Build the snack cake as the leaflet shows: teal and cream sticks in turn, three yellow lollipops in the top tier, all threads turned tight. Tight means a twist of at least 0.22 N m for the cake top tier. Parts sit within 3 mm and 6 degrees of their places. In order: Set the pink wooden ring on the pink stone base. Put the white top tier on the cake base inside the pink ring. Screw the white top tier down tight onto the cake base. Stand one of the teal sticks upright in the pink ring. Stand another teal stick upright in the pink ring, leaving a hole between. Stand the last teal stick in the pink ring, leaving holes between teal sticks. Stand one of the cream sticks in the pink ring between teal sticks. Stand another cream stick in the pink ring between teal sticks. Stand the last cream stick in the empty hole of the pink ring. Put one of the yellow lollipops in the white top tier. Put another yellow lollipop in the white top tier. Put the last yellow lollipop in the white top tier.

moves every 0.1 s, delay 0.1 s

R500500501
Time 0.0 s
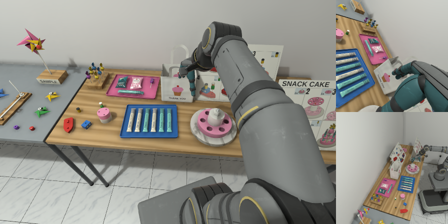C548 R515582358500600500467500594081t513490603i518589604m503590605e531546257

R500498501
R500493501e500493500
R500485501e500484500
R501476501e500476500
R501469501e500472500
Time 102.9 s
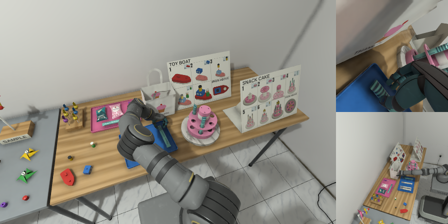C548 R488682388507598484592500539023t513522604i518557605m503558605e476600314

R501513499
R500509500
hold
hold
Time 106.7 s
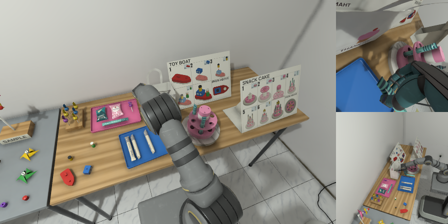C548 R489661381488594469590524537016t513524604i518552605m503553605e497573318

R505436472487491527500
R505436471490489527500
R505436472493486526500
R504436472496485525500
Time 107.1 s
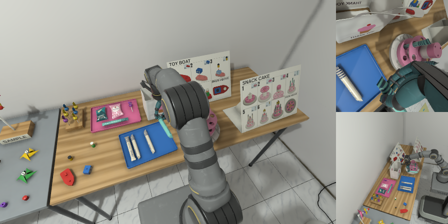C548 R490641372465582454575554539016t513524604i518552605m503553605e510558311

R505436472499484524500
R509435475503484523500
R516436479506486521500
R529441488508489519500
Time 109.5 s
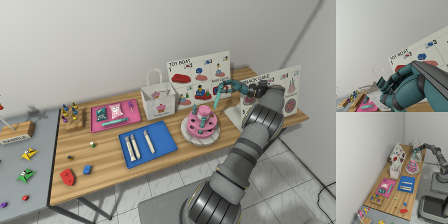C548 R560620394404518477477503597016t513524604i518552605m503553605e565588322

hold
hold
R499502500
hold
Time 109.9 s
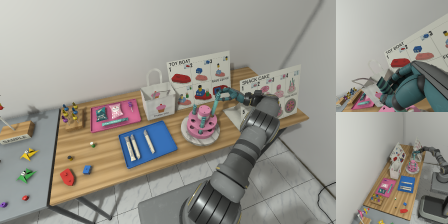C548 R560631394404517477477502597016t513524604i518552605m503553605e566594323

hold
hold
hold
R499500500
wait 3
R499501500501500499500
R499503500502500497500
R498505500503500494500
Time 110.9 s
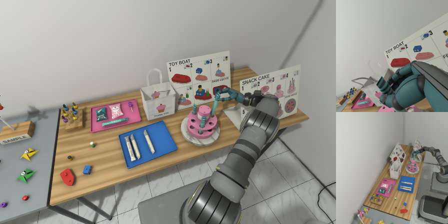C548 R559631394404518477477503597016t513524604i518552605m503553605e566594323

R498506499503500493500
R499506499
R499506500
R500507500
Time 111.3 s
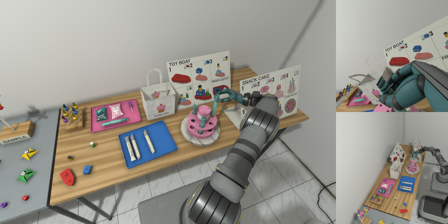C548 R559633394406524477477501597016t513524604i518552605m503553605e565592323

R499507501
R500507500
R500507500
R500508500
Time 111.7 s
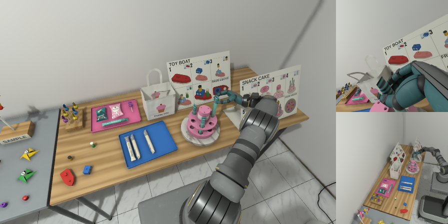C548 R559635394406525477477501597016t513524604i518552605m503553605e566594324

R499508500
R499508500
R499507500
R500507500t499504499m500498499
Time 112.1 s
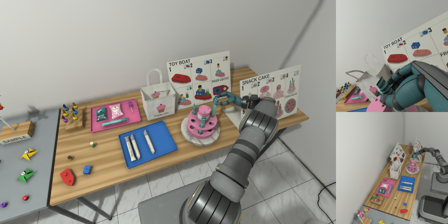C548 R559638394406525477477501597016t513524604i518552605m503553605e566595324

R500507500
R500507500
R500507500
R500507501
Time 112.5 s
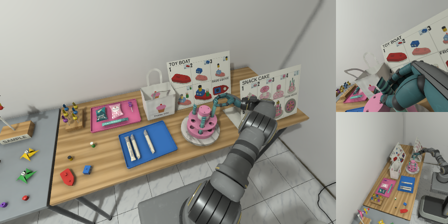C548 R559640394406525477477501597016t512524604i518552605m503553605e566597324

R500507501
R499508500
R499508500
R499507500t501504499
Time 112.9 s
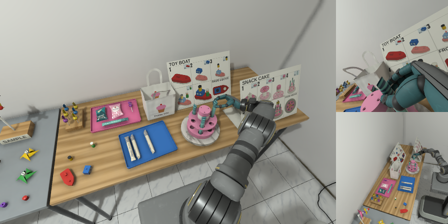C548 R559643394406525477477501597016t512524604i518552605m503553605e566599324

hold
hold
R500501500
hold
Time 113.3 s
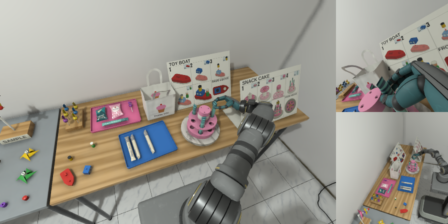C548 R559645394406525477477501597016t513524604i518552605m503553605e566600325

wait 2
R500503500
R500506500499500500500
R500510500
R500512500
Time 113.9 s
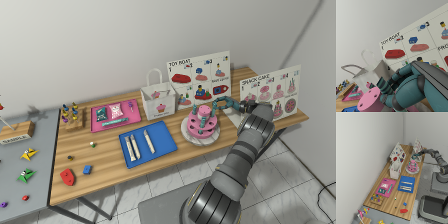C548 R559646394406525477477501597016t513524604i518552605m503553605e567601325

R500515500
R500517500
R500518500
R499517500
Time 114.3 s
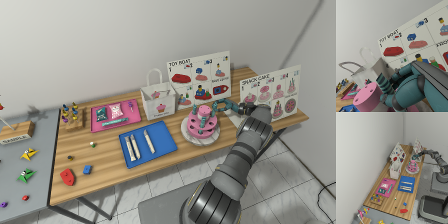C548 R559650394406525477477502597015t513525604i518552605m503553605e567605325

R499512500t500501500
Rm500500501
Rt499501501i500497500m500497501
hold
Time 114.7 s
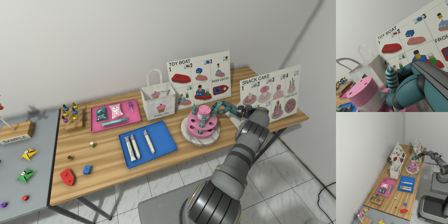C548 R559654394406525477477502597011t513528603i518550605m503552604e567609325

Rt500502501i500497501m500495500
Rt500504501i500496501m500495500
Rt500504500i500496500m500495500
Rt500502500i500495500m500499500
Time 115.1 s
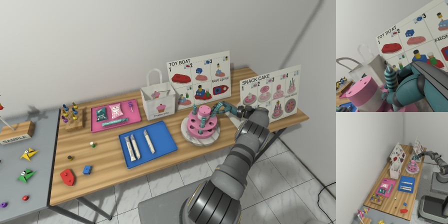C548 R559654394406525477477502597005t513529605i518547606m503548606e567609325

R499500500t500504498i499497498m500498498 B500499500
R497500499 B500497500
R495500498t501505498m500499499 B500495500
R493500497 B500493500
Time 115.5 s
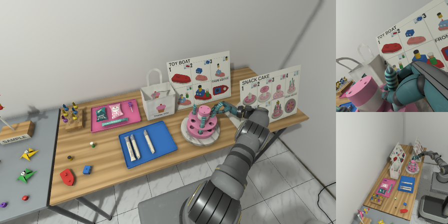C548 R559654394406525477477502597002t513530604i517543605m503547605e567608325

R491500496 B501491500
R489499496t499502500i500500501m500497499 B501490500
R487500495 B501488500
R485499494 B500487500
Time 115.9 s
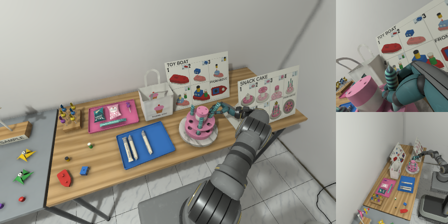C548 R556654393406524477477502597002t514531604i517544605m503547606e566604325

R483500493 B500485500
R482500492 B501484500
R481500492 B501484500
R481500493 B501484500
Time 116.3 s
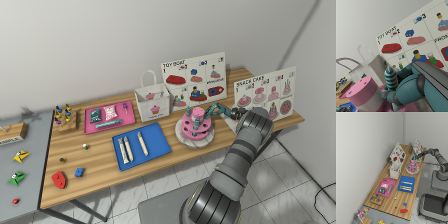C548 R550654390406525477477502597003t513530605i517545606m503547606e565598326

R481500492 B501484500
R481500492 B501484500
R481500492 B501484500
R481500493 B500485500
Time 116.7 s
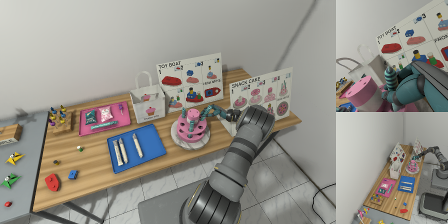C548 R544654388406524477477502597003t513530605i517545606m503547606e563592325

R482500493 B500486501
R484500493 B501487501
R485500494 B501489500
R487500496 B501491500
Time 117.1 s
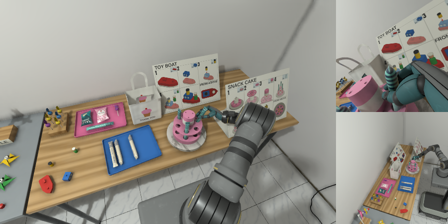C548 R538654385406525477477502597003t513530605i517545606m503546605e561588325

R489499496 B500493500
R491499497t499505499i500497499 B500494500
hold
R496500499 B500498500
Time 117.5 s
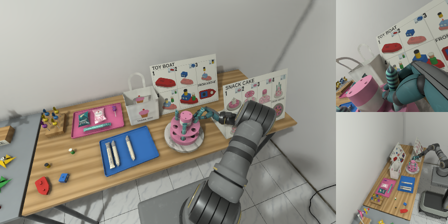C548 R534654384406525477477502597001t512531604i517545606m503545605e560586325

hold
R499500500
hold
hold
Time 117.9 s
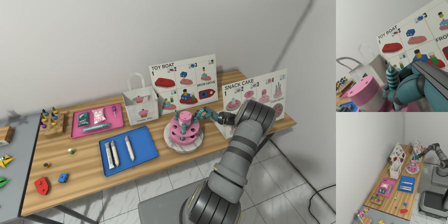C548 R533654384406525477477502597000t512532604i517544606m503545605e560586325

Rt500501500i500499500
Rt500499500i500500501m500501500
Ri500501500
Rt500499500i500501499m500502500
Rt500499500i500504500m500503500
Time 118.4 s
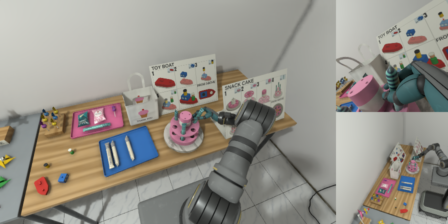C548 R533654384406525477477502597004t512530605i518547607m503545605e560586325

Rt500498499i500505499m500504500
Rt500492499i500513498m500509500
Rt501488499i500517498m500512500
Rt501491500i500512499
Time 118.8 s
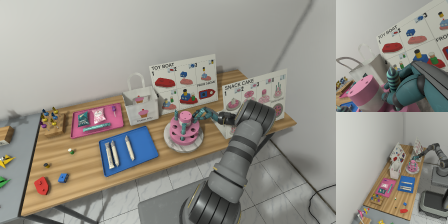C548 R533654384406525477477502597010t512527604i517549606m503550605e560586325

hold
hold
hold
R502498501499500504500
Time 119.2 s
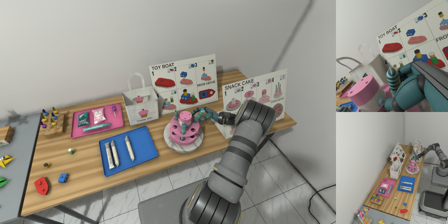C548 R533654384406525477477502597030t513518604i517561605m503560605e560586325

R506496502496500511500
R511494504494500518500
R513493504493501522500
R514492504493501524500
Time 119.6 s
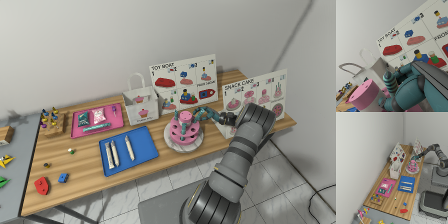C548 R535653384404512476477503597030t513518604i517561605m503560605e562589325

R513492504493501524500
R512493503494501520500
R507496502496500513500
R504498501
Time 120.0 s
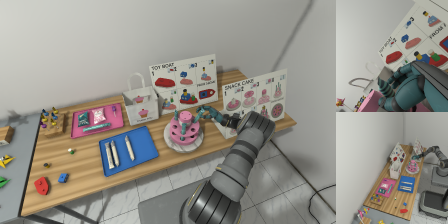C548 R540650385404487477477505597030t513518604i517561605m503560605e566598325

hold
Rt500505500i500497500m500496500
hold
Ri500497500m500496500
